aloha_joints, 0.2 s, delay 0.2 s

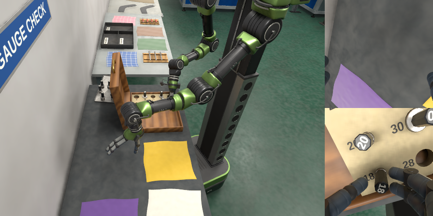R joints -19 -34 123 27 -58 136, 280 -111 63, 0 0 -100, -57 -82 0, 27, tips 0 -23 145, 12 21 146, -12 21 146. L joints 0 37 56 0 -104 0, 727 221 135, 48 0 -88, -88 0 -48, 126, tips 0 75 145, 12 -74 147, -12 -74 147. Torso joints 781. Base. Camera 919 875 1015, -38 -65 -66, -89 45 7
[0.000, 0.649, 0.971, 0.000, -1.818, 0.000, 1.00, 0.000, 0.075, 0.145, 0.012, -0.074, 0.147, -0.012, -0.074, 0.147, -0.325, -0.586, 2.141, 0.464, -1.011, 2.365, 0.22, 0.000, -0.023, 0.145, 0.012, 0.021, 0.146, -0.012, 0.021, 0.146, 0.781, 0.000, 0.000, 0.000]

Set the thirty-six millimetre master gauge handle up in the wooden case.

[0.000, 0.648, 0.971, 0.000, -1.817, 0.000, 1.00, 0.000, 0.075, 0.145, 0.012, -0.074, 0.147, -0.012, -0.074, 0.147, -0.323, -0.590, 2.171, 0.458, -1.035, 2.377, 0.27, 0.000, -0.026, 0.145, 0.012, 0.025, 0.146, -0.012, 0.026, 0.146, 0.781, 0.000, 0.000, 0.000]
